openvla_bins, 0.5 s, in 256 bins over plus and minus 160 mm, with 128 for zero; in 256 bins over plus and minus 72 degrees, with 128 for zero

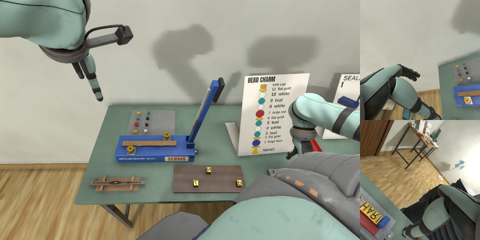R 378 157 558, -3 66 75, 3 75 -66, 42, tips 13 2 105, 13 77 106, 5 37 62. L -195 -79 372, -3 65 76, 59 62 -52, 81, tips 13 10 103, 18 -89 104, 3 -90 105. Base. Camera 662, 2 -65 -76

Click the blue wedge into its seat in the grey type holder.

done
